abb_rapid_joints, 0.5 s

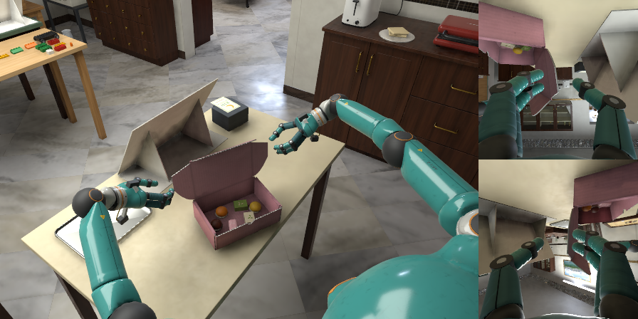R joints 97 48 -75 22 -25 78 -1, 719 -219 167, 23 83 -50, -96 27 1, 44, tips 0 -31 145, 12 30 147, -12 30 146. L joints 72 42 -7 59 -88 77 25, 699 196 171, 34 -80 -50, 93 35 7, 45, tips 0 31 146, 12 -31 147, -12 -31 147. Torso joints 414. Base. Camera -41 373 897, 66 -39 -64, -50 -86 1
T_ROB_R: MoveAbsJ [96.9,47.9,-74.6,21.8,-25.0,77.6,-1.3], vmax, fine, tool0;
T_ROB_R: g_MoveTo 44.2;
T_ROB_R: Set_thumb [0.0,-31.3,145.3];
T_ROB_R: Set_index [11.5,29.9,146.7];
T_ROB_R: Set_middle [-11.5,30.0,146.3];
T_ROB_L: MoveAbsJ [71.5,42.4,-7.4,58.8,-87.9,76.8,25.1], vmax, fine, tool0;
T_ROB_L: g_MoveTo 44.6;
T_ROB_L: Set_thumb [0.0,31.1,145.8];
T_ROB_L: Set_index [11.5,-30.6,146.8];
T_ROB_L: Set_middle [-11.5,-30.6,146.8];
Set_torso [414.3];
Set_base [0.0,0.0,0.0];

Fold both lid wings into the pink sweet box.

T_ROB_R: MoveAbsJ [96.9,47.8,-74.6,21.5,-24.9,77.7,-1.3], vmax, fine, tool0;
T_ROB_R: g_MoveTo 44.5;
T_ROB_R: Set_thumb [0.0,-31.5,145.3];
T_ROB_R: Set_index [11.5,30.0,146.6];
T_ROB_R: Set_middle [-11.5,30.2,146.3];
T_ROB_L: MoveAbsJ [77.4,41.0,-8.8,47.3,-87.2,79.5,22.8], vmax, fine, tool0;
T_ROB_L: g_MoveTo 44.9;
T_ROB_L: Set_thumb [0.0,31.5,145.7];
T_ROB_L: Set_index [11.5,-29.7,146.8];
T_ROB_L: Set_middle [-11.5,-29.8,146.8];
Set_base [0.1,0.1,0.0];
